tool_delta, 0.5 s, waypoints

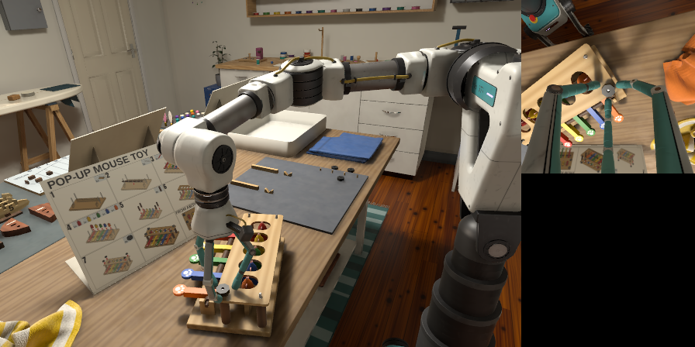R -97 502 516, 0 100 0, -95 0 -30, 36, tips 0 -24 200, 21 12 199, -21 12 199. Base. Camera 612, -2 44 90, 100 4 0

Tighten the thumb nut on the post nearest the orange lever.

R501500501500500459473t500509500i493496500m508496499 B500500500
